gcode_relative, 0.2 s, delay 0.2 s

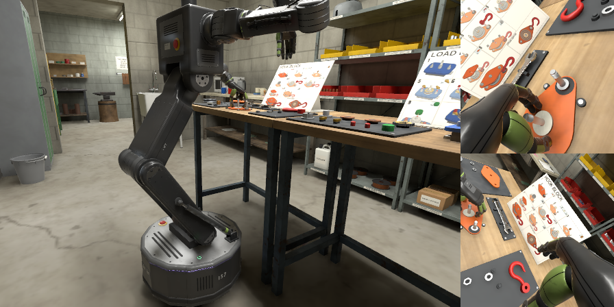R 356 -231 1126, 0 0 -100, 89 45 0, 96, tips 15 -12 123, 21 106 124, 4 106 125, -13 107 122, -28 104 102. L 405 111 881, -1 2 -100, -80 61 2, 49, tips 15 -14 124, 24 -78 125, 6 -78 125, -10 -41 57, -22 -41 52. Base. Camera -593 -1010 996, 62 74 -26, 77 -64 1

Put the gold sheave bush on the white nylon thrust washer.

T2 G91 G1 X-0.4 Y-0.3 Z13.1 A0.0 B0.0 C0.0 S50.5
T2 M100 (little) 0.0 -1.7 -0.3
